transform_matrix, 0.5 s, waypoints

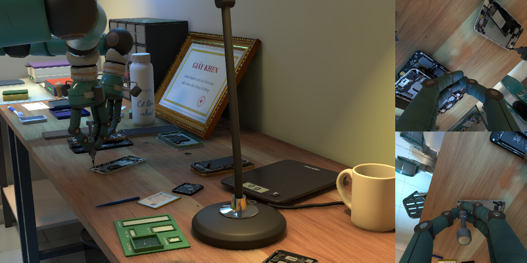R 480 -68 65, 1 -1 -100, 89 45 0, 4, tips 0 -11 145, 12 10 146, -12 11 146. L 552 70 52, -28 -13 -95, -70 -65 30, 0, tips 0 5 145, 12 -3 147, -12 -5 146. Base. Camera 172 -1256 391, 43 87 -25, 90 -45 -2
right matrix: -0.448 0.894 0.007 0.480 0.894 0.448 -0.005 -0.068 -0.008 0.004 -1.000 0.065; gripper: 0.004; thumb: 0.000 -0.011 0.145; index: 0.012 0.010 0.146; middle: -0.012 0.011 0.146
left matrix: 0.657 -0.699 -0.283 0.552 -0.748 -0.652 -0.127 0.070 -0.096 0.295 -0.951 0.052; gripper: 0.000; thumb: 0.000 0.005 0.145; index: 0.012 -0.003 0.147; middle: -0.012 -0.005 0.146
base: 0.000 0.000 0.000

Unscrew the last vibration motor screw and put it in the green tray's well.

right matrix: -0.980 0.200 0.003 0.482 0.200 0.980 -0.005 -0.071 -0.004 -0.004 -1.000 0.063; gripper: 0.000; thumb: 0.000 0.010 0.134; index: 0.012 -0.004 0.140; middle: -0.012 -0.008 0.137
left thumb: 0.000 0.003 0.144; index: 0.012 -0.001 0.146; middle: -0.012 -0.004 0.145
